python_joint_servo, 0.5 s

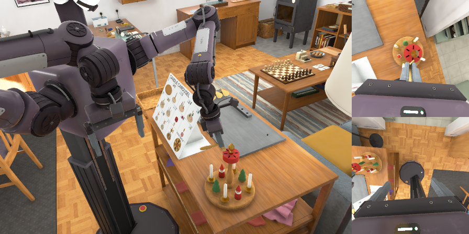R joints 163 47 -116 138 -76 54 -154, 292 -164 1242, 0 0 -100, -50 -87 0, 110. L joints 113 38 -117 120 -71 -7 16, 457 152 1036, 27 5 -96, 44 -89 8, 7. Torso joints 814. Base. Camera 690 -514 1651, -43 70 -57, 88 47 -9
right.servo_j([2.847, 0.818, -2.020, 2.407, -1.319, 0.946, -2.679])
right.gripper.move(0.110)
left.servo_j([1.964, 0.671, -2.034, 2.099, -1.233, -0.125, 0.284])
left.gripper.move(0.007)
torso.move(0.814)
base.move(0.000, 0.000, 0.000)

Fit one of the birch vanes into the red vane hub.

left.servo_j([1.938, 0.672, -2.052, 2.079, -1.208, -0.161, 0.252])
left.gripper.move(0.005)
